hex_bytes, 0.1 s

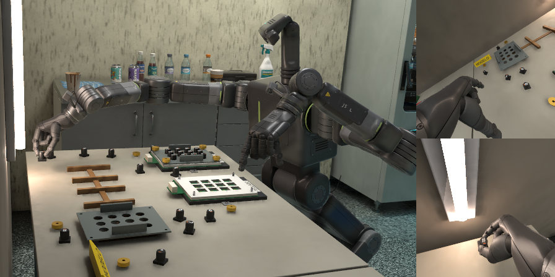R -487 497 1630, -13 88 -45, -96 0 28, 5, tips 15 33 124, 16 64 125, 6 44 66, -10 40 58, -21 40 53. L 153 382 1261, 0 100 0, 83 0 55, 72, tips 15 12 123, 16 -105 124, 7 -44 75, -10 -40 66, -22 -39 60. Base. Camera 568, 2 25 97, 100 -6 0

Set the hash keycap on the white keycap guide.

8007E17F4800800800FFF800800800800800800800800800800800800800800800800800800800800800413800800800800800800800800800800800800800800800800800800
